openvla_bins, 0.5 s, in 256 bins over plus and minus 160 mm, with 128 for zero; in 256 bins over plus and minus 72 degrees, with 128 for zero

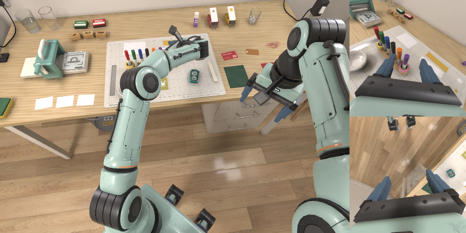R 239 -29 523, 0 46 89, -79 -54 28, 94. L -44 -311 867, -61 -28 74, 70 -63 33, 66. Camera 1528, 0 -46 -89

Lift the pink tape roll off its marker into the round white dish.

128 128 128 128 128 128 255 117 146 183 128 128 128 179
